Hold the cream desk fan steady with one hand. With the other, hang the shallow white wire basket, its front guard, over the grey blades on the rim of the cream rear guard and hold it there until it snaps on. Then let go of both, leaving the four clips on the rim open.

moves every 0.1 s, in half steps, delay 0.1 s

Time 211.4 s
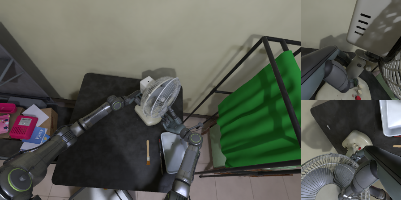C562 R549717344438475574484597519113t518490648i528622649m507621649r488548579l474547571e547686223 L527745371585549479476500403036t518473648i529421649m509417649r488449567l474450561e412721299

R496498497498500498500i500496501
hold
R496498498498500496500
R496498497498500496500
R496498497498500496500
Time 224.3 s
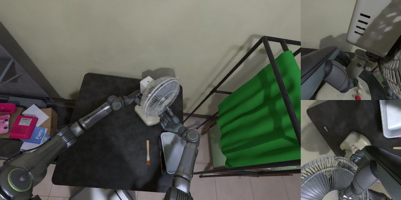C562 R547722346437480575487598515111t518493648i528621649m508621649r488548579l474547571e547680227 L527745371585549479476500403036t519473648i529421649m508417649r488449567l474450561e412721299

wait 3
R495496493
Rt500502500
hold
hold
R495494493
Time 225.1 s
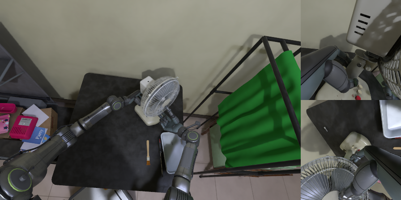C562 R547722346437480575487598515111t518493648i528621649m508621649r488548579l474547571e547680227 L527745371585549479476500403036t519473648i529421649m508417649r488449567l474450561e412721299

hold
Rt499502501
R497494492
R499494492502500502500
R501494490504500502500
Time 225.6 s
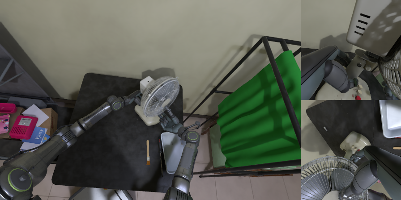C562 R547722346437480575487598515110t518494648i528621649m508621649r488548579l474547571e546681227 L527745371585549479476500403036t519473648i529421649m508417649r488449567l474450561e412721299

Rt500501500
hold
Rt500499500
Rt500496500
hold
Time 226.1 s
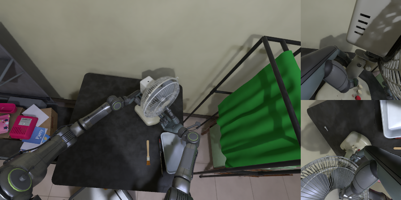C562 R547722346437478575486598517109t517494648i528621649m508621649r488548579l474547571e547681227 L527745371585549479476500403036t519473648i529421649m508417649r488449567l474450561e412721299

hold
Rt500499500
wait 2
R497492494
R497490494496500497500
R495486495493500495500
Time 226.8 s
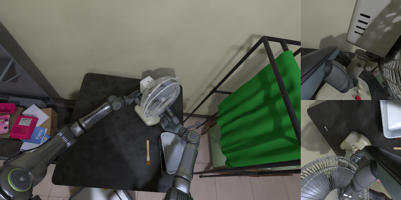C562 R547722346437478575486598517113t517490648i528621649m508621649r488548579l474547571e547680227 L527745371585549479476500403036t519473648i529421649m508417649r488449567l474450561e412721299

R493486495491500493500
R494486497491500493500
R494488497
R494488499496500497500
R494490499t501500500
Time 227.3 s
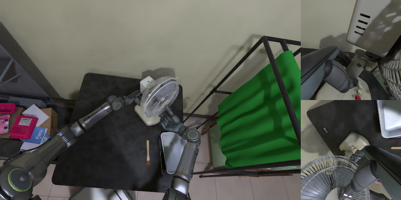C562 R547721346437485576490599511114t517490648i528621649m508622649r488548579l474547571e546683226 L527745371585549479476500403036t519473648i529421649m508417649r488449567l474450561e412721299

R494488499498500498500
R494486499498500496500
R496486497t501501500m499499500
R496488497496500497500
R494488497496500497500 Lt504458484
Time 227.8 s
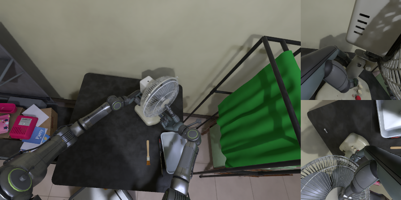C562 R547720346436488576492599510114t518490647i528622649m508622649r488548579l474547571e545683226 L527745371585549479476500403036t519472648i529421649m508417649r488449567l474450561e412721299

R494488499496498497500i499498500
R494488499496498497500t501502501
R494486501
hold
R494486499500500498500t501503501
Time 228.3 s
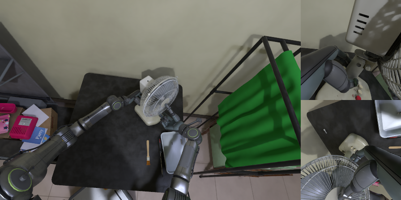C562 R547719347436491576494600507114t518489648i528621649m507622649r488548579l474547571e545683226 L527745372585549479476500403036t519472648i529421649m508417649r488449567l474450561e412721299

R494488499i500498501
R494486499t500503501m501498500
R492486499
R492486499
R492486499i500498501
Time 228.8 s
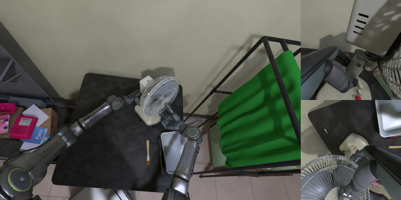C562 R547718347436491576494600507113t519490648i528621649m508621649r488548579l474547571e545683226 L527745372585549479476500403036t519472648i529421649m508417649r488449567l474450561e412721299

R494486501m500499500
Rt499502500
hold
Ri500497500
R494492499t499502501
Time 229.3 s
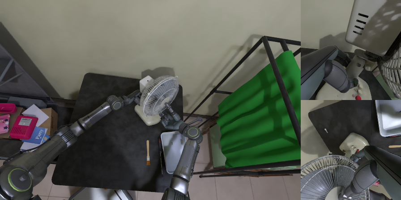C562 R547717347436491576494600507114t518490648i528622649m508622649r488548579l474547571e545683226 L527745372585549479476500403036t519472648i529421649m507417649r488449567l474450561e412721299

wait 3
Rt500503501
Rm499499501
Ri500498501
Rt500503501
hold
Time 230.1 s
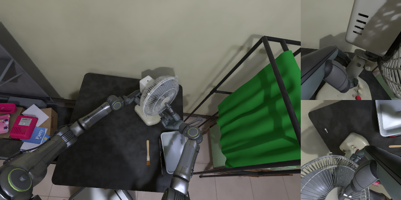C562 R547716347436491576494600507114t518490648i528621649m507621649r488548579l474547571e545683226 L527745372585549479476500403036t519472648i529421649m507417649r488449567l474450561e412721299

Rm500498500
Rt500503501
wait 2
R494492499
R494490499m501499500
hold
R494490499t500503501
R496490498
R496488500
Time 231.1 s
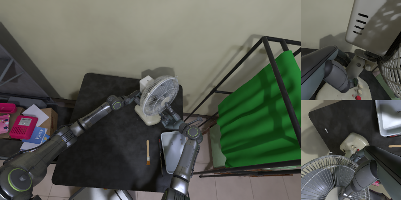C562 R546716347436491576494600507113t518490648i528621649m508621649r488548579l474547571e545683226 L527745372585549479476500403036t519472648i529421649m507417649r488449567l474450561e412721299

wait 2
Ri500497501
Rm500498500
hold
Rm499498500
Rt501503501
hold
Rm500499500
Rt502503501
R494494497i499498501
hold
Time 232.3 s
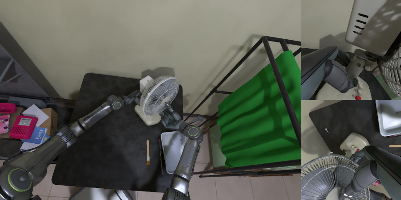C562 R547715347436491576494600507113t517490648i529621649m507621649r488548579l474547571e545683226 L527745372585549479476500403036t519472648i529421649m507417649r488449567l474450561e412721299

hold
R494494499
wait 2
R492494501
Rt501503500
R490492503
R490492503i500498500
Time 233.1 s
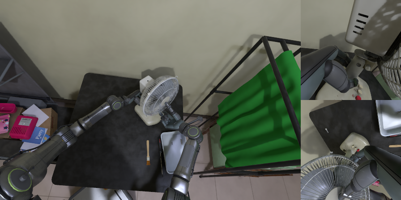C562 R547716347436491576494600507113t518490648i528621650m507621649r488548579l474547571e545683226 L527745372585549479476500403036t519472648i529421649m507417649r488449567l474450561e412721299

R490492503t502504501i500497500m501499501
hold
R492494499500500500500t501506501i500498500m500499500
R494494499t500510502i500497501m500496500r500500498l501500499
Rt500511502r500500496l501500497
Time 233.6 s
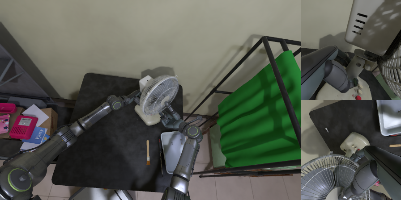C562 R546715348436491576494600507114t518489647i528621649m508622649r488548579l474547571e544682227 L527745372585549479476500403036t519472648i529421649m507417649r488449567l474450561e411721299

R492494501
Ri500496501r500500496l501500497
Rr500500497l501501497
hold
Rr500501497l500500497
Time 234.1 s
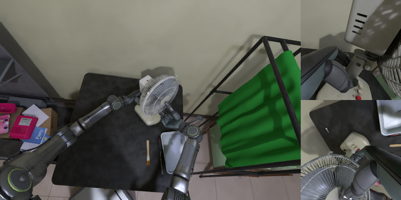C562 R546715348436491576494600507113t517491647i528621649m508621649r488547573l475547566e544682227 L527745372585549479476500403036t519472647i529421649m507417649r488449567l474450561e411721299

R492496499
Rr500501498l500501498
R492496501
Rr500501498
hold
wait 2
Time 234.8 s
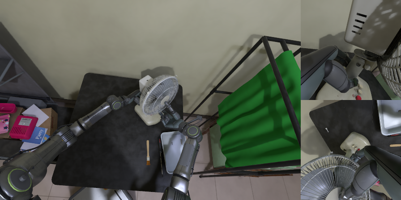C562 R546715348436491576494600507112t517491647i528621649m508621649r489549569l475548563e544681227 L527745372585549479476500403035t519472647i529421649m507417649r488449567l474450561e411721299

hold
R490496501
hold
R492494499
R492494499
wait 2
R494496497t501509502r499501500
R495498495t501505502i500498501m500498501r500499502l500500502
R497498492502500502500t501501501i500500501m500500501r500499508l500499504
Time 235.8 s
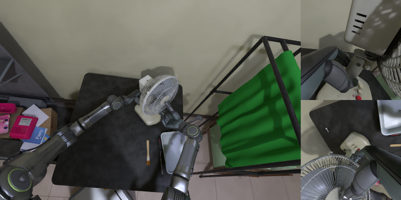C562 R546715348436491576494600507112t517491647i529621649m508621649r488549570l475548563e544682227 L527745372585549479476500403035t519472647i529421649m507417649r488449567l474450561e411721299

R499500492t500500501m500501500
R499502492502500502500
R497502494502500502500i499499500r500500503l500500502
R497504494504500502500m500499500l501499504
R496506497504500503500t501509502i499496501m500496500r500500499l501499502
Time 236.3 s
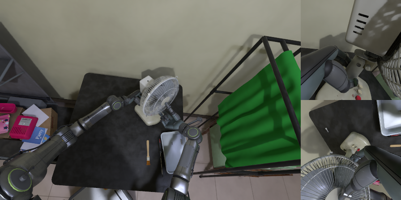C562 R546716348436489576493599509114t517489647i528621649m508622649r489548578l474547568e545683226 L527745371585549479476500403036t518472647i529421649m507417649r488449567l474450561e412721299

R496506497504500503500t501516504i500493502m500493501r500500496l501500498
R496504498505500505500i500493502m500493501
R494504499507500505500t500514503i500495501r500500496
R492502501507500505500t500508502i500498500m500498500r500500497l501501497
R494502499506500503500t500504501m500500499r500500497
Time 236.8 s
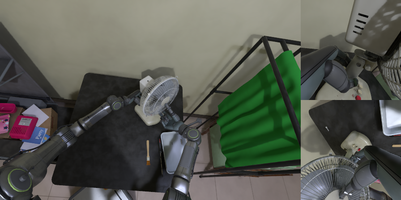C562 R546718347437483576489599513103t517496649i528616651m508616650r489548574l475547567e545682226 L527745371585549479476500403036t518472647i529421649m507417649r488449567l474450561e412721299

R496498497t501503501r500500497l500501497
Rt501502501i500501500m500501500r499501497
R495496495t501501500m500501500r499502499
Rt500500499i500501499m500501500r499501501l500500501
Rt500498500i500502500m500503500r500500503l500499503
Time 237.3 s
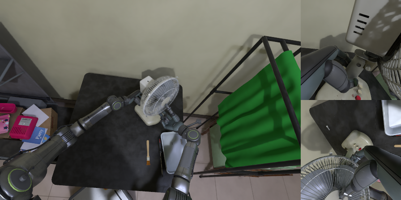C562 R547718348437480575487598515105t517494649i528618650m508617649r488549570l475548563e546681226 L527745371585549479476500403036t518472647i529421649m507417649r488449567l474450561e412721299

Rr500500503
Rt501498500i500502500r500500503l501499503
Rt501498500i500501500m500502500r500499506l501499505
Rm500501500l501498503
R496496497500500502500t501499500r500500502l500500502
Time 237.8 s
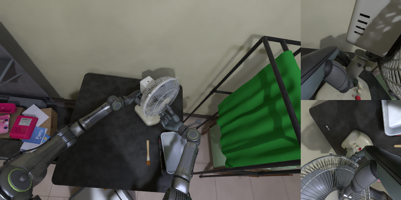C562 R546718348437480575488598515113t518490648i528620650m508621649r488548577l475547569e546682226 L527745371585549479476500403036t518472648i529421649m507417649r488449567l474450561e412721299

R497498494502500502500r500500501l500500501
R497500494502500502500
R497500494502500502500
R497502494502500502500
R499502494504500503500t500501501
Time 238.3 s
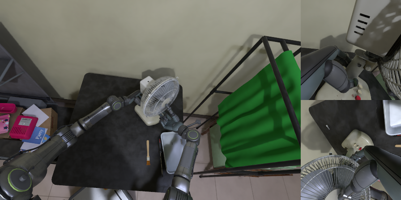C562 R546719348437479575486598516114t518489648i528621649m508621649r488548579l475546571e546680227 L527745371585549479476500403036t518472648i529421649m507417649r488449567l474450561e412721299

hold
Rt500502501
Ri500499500
hold
Ri500498500
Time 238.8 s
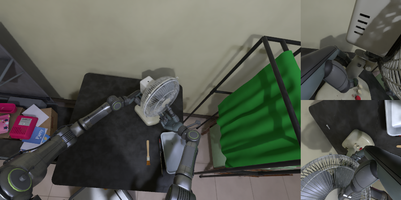C562 R547720348438476574485597518114t518490648i528622649m508621649r488548579l475546571e547675229 L527745371585549479476500403036t518472648i529421649m507417649r488449567l474450561e412722299

hold
Ri499497500
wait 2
Ri500498501
R495494491
hold
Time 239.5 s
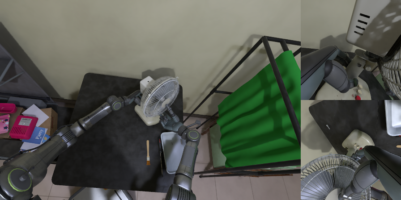C562 R547720348438476574485597518113t518490648i528622648m508621649r488548579l475546571e547675229 L527745371585549479476500403036t518472648i529421649m507417649r488449567l474450561e412721299

R495492491i500497501
R495492491
hold
Ri500497501
Lt503458484m499524490
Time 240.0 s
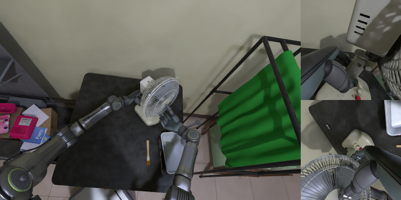C562 R546719348438476575485597518113t518490648i528621649m508621649r488548579l475546571e547678228 L527745371585549479476500403036t518472648i529421649m507417649r488449567l474450561e412721299

hold
R495494493500500498500
R495492495498500498500
R493490495
R493490495498500498500
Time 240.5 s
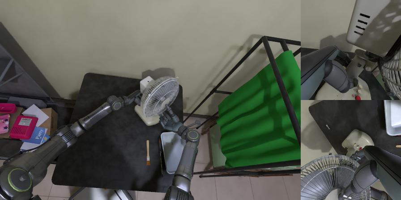C562 R546719348437477575485597517113t518490648i528621649m508621649r488548579l475546571e547678228 L527745371585549479476500403036t518472648i529421649m508417649r488449567l474450561e412721299

R493490495
R495490495t500502500
R495488495498500498500
R495488495
Rt501503501
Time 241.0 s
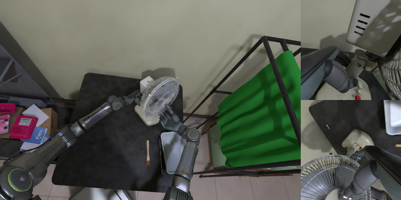C562 R546718348437478575486598517113t518490647i528621649m508621649r488548579l475546571e546680227 L527745371585549479476500403036t518472648i529421649m508417649r488449567l474450561e412721299

R496488497i499498501
Rt501504501
Rt501505501
hold
Ri500496501
Rt500505501i500499500m500497500
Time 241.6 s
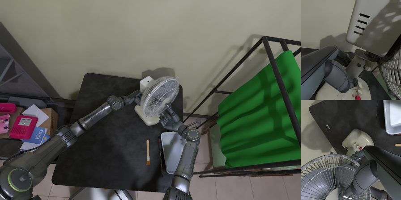C562 R546718348437479575486598516113t518491648i528623649m508621649r488548579l475546571e546680227 L527745371585549479476500403036t518472647i529421649m508417649r488449567l474450561e412721299

Rm500499500
Rt500508502i500497501m500498500r500501497l500501498
Ri500497501r500500496l501500497
Ri500496501m500497500l501501497
Rr500500497l501501497
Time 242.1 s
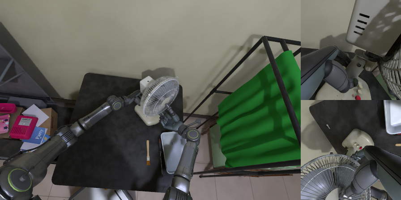C562 R546717348437478575486598516112t518492648i528623649m508620649r488548576l474547569e546680227 L527745371585549479476500403036t518472647i529421649m508417649r488449567l474450561e412721299

Rr500500497l500501497
hold
Rr500501497l500501498
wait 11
R495494495 Lt504458484
R495492495
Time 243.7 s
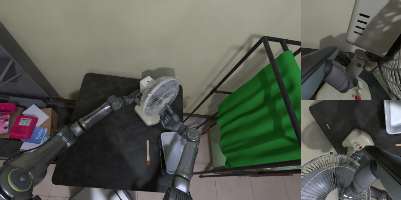C562 R546717348437478575486598517111t518492648i528622649m508620649r488549571l474549564e546680227 L527745371585549479476500403036t518472647i529421649m508417649r488449567l474450561e412721299

R495492495498500496500
hold
hold
hold
hold
hold
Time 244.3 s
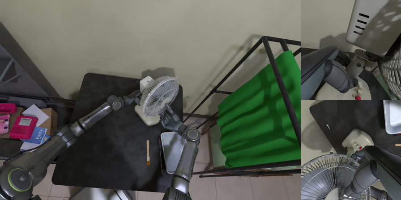C562 R546717348437479575486598516111t518492648i528623649m508620649r488549571l474549564e546682227 L527745371585549479476500403036t518472647i529421649m508417649r488449567l474450561e412721299

R497492494
hold
R499492494
hold
R499494492498500496500
R499494492
R499494492496500497500
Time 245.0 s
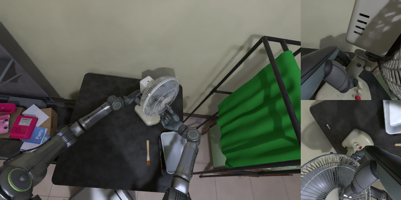C562 R546717348437479575487598516111t518493648i528623649m508621649r488549571l474549564e545682226 L527745371585549479476500403036t518472647i529421649m508417649r488449567l474450561e412721299

R499492494
R499492494
hold
hold
hold
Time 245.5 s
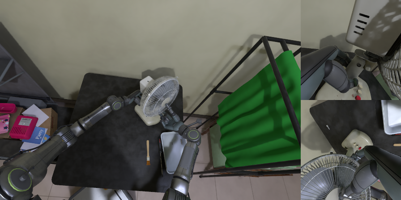C562 R546716347437481575487598515111t518493648i528623649m508621649r488549571l474549564e545683225 L527745371585549479476500403036t518472647i529421649m508417649r488449567l474450561e412721299

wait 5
R498500496500500500500
R498504496
R500508496502500500500
R499508494502500500500
R499506494
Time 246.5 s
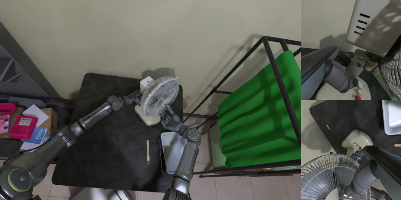C562 R547717347437479575487598516111t517493648i528623649m508620649r488549571l474549564e546682226 L527745371585549479476500403036t518472647i529421649m508417649r488449567l474450561e412721299

R499502494500500500500
hold
R497496494
hold
hold
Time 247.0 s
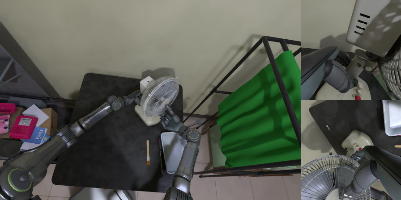C562 R547719347437478575486598517109t517494649i528622649m508620649r488549571l474549564e547680227 L527745371585549479476500403036t518472648i529421649m508417649r488449567l474450561e412721299

hold
hold
R495494495e500506502 L500496498e503508506
Re498526498 Le501516508
Re497544494 Le499526510
Re497550494 Le497532512
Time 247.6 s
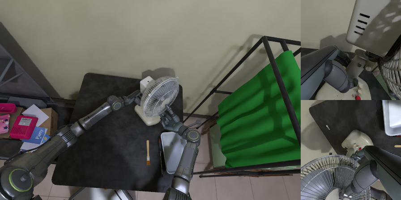C562 R547718347437479575486598516109t517494649i528622649m508620649r488549571l474549564e546683226 L527745371585549479476500403036t518472648i529421649m508417649r488449567l474450561e412722299

Re500548498 Le498534514
Re500540500 Lt505458484e497532512
R498496496e502528502 L500498498e499526510
Re502512504
hold
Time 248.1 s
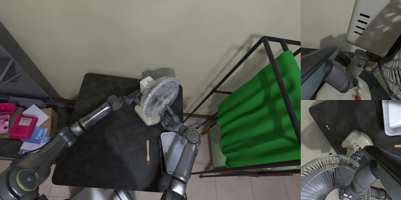C562 R547718347437479575486598516109t517494649i528622649m508620649r488549571l474549564e545694224 L527745371585549479476500403036t518472648i529421649m508417649r488449567l474450561e410729301

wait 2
L500496496
Re505496505 Le504504503
R498494496e505504505 Le503510506
Re504514503 Le501518510
Re504522503 L500494498e501524512
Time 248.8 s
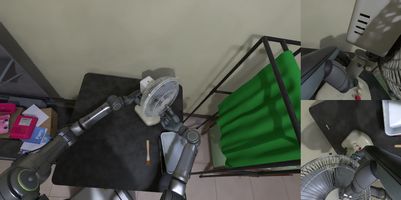C562 R547718347437478575486598517109t517494649i528622649m508620649r488549571l474549564e545696224 L527745371585549479476500403036t518472648i529421649m508417649r488449567l474450561e410730302

R498494496e505530505 Le500528516
Re505534505 Le498534518
Re505538505 Le498536520
Re507538507 Le498538520
Re507538507 Le499538522
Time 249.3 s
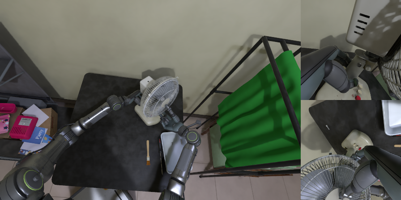C562 R547718347437479575486598516109t518494649i528622649m508620649r488549571l474549564e545704224 L527745371585549479476500403036t518472648i529421649m508417649r488449567l474450561e409736304

Re507538509 Le501538522
Re509536509 Le501538524
R498496496e509534509 L500496498e501536522
Re509528509 Le502532520
R498498496e509522509 Le502526518
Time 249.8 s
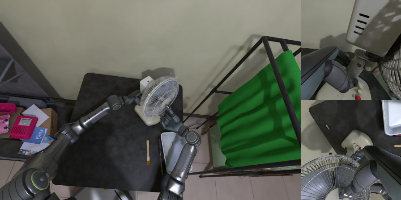C562 R547718347437479575486598516108t518495649i528622649m508620649r488549571l474549564e546713225 L527745371585549479476500403036t518472648i529421649m508417649r488449567l474450561e407743308

Re507514507 Le504522514
L500498498
hold
hold
hold
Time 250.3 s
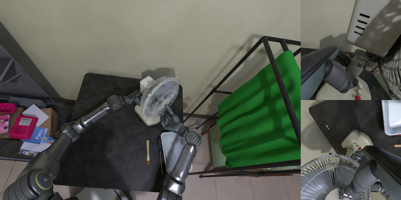C562 R547718347437479575486598516108t518495649i528622649m508620649r488549571l474549564e546718225 L527745371585549479476500403036t518473648i529421649m508417649r488449567l474450561e407747311

R498500498t500507501i500496502r499501499
R498502498t500510501i500495502m500495500r499501498l500500498
R498504498t500511501i500494502r500501497
R498506498500500500500r500501497l500501498
R500506498502498502500l500501498
R500506498t501509501i499495501m500495500r500501498
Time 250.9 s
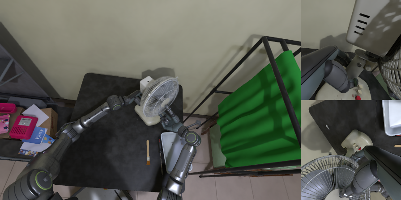C562 R547719347437478575486598517104t518498649i529620650m508619649r488550568l474549562e546718225 L527745371585549479476500403036t518472648i529421649m508417649r488449567l474450561e407747311

R500506496502500502500
R498506496502500502500
R498508496502500502500t501509501i500496501m500496501
R498506498502500502500i500496500m500496500
R500508498504500502500
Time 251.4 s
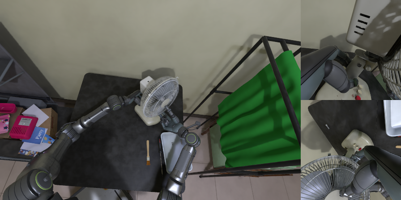C562 R547721347438475574484597519099t518500649i528618650m508616649r488551567l474550561e546719224 L527745371585549479476500403036t518473648i529421649m508417649r488449567l474450561e407747311

R500506498504500503500
R500508498t500509500i500497500m500497500
R500506496502500504500m500497500
R500504496504500503500t500508500i500496500m500496500
R500504496504500503500t500508500i500496500m500495500
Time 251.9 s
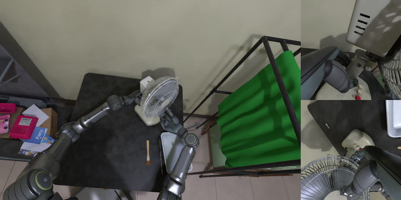C562 R547722347438471573481596522093t518503649i528615650m508614649r488551567l474550561e546720224 L527745371585549479476500403036t518473648i529421649m508417649r488449567l474450561e407747311

R500504498504500503500t500508500i500495500m500495500
R500504498504500503500t500508500i500495500m500495500
Rt501508500i500495500m500495500
Rt501509500i500495500m500495500
Rt501509500m500495500
